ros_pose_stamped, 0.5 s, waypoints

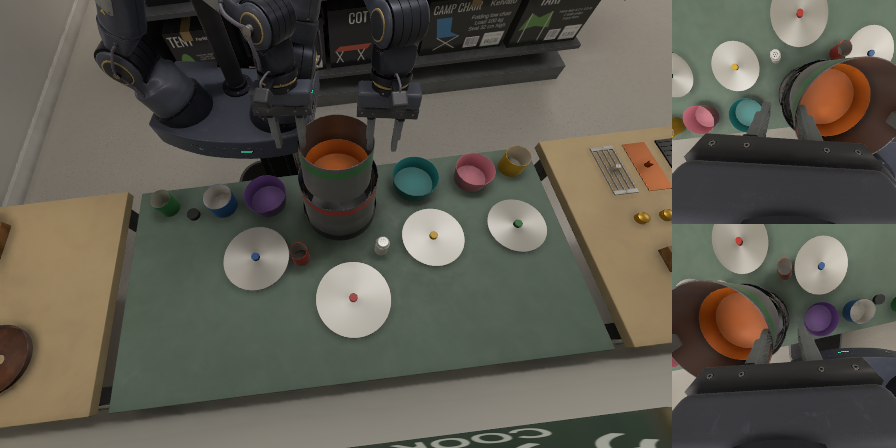R 284 240 306, 26 3 -97, 5 -100 -2, 39. L 278 430 305, 26 -1 -97, 2 -100 2, 38. Base. Camera 691 396 831, -39 -8 -92, -9 99 -4
right_pose: {position: {x: 0.2842, y: 0.2397, z: 0.3061}, orientation: {x: -0.991, y: -0.023, z: -0.132, w: 0.012}}
right_gripper: {position: 0.0387}
left_pose: {position: {x: 0.2783, y: 0.4302, z: 0.3050}, orientation: {x: 0.992, y: 0.011, z: 0.129, w: 0.009}}
left_gripper: {position: 0.0380}
base: {forward: 0.0000, left: 0.0000, turn_left: 0.000}

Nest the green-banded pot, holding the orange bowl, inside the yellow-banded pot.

right_pose: {position: {x: 0.2883, y: 0.2337, z: 0.2858}, orientation: {x: -0.993, y: -0.020, z: -0.114, w: 0.002}}
right_gripper: {position: 0.0361}
left_pose: {position: {x: 0.2812, y: 0.4355, z: 0.2864}, orientation: {x: 0.993, y: 0.015, z: 0.115, w: -0.004}}
left_gripper: {position: 0.0354}
